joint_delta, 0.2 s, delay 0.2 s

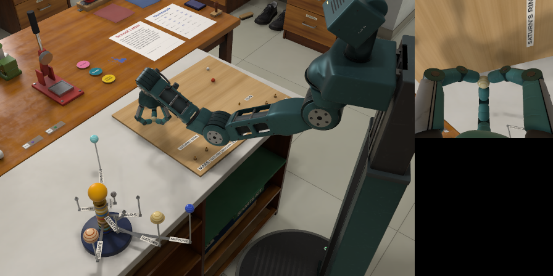R joints 4 52 72 -37 -103 -129, 630 -100 79, 0 0 -100, -33 94 0, 17, tips 0 -17 136, 14 8 136, -15 8 136. Torso joints 515. Base. Camera 113 1027 1167, 20 -70 -69, -96 -29 2

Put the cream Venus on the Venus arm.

R452563489552515383485t500502499i497498498m504497498 B500500500
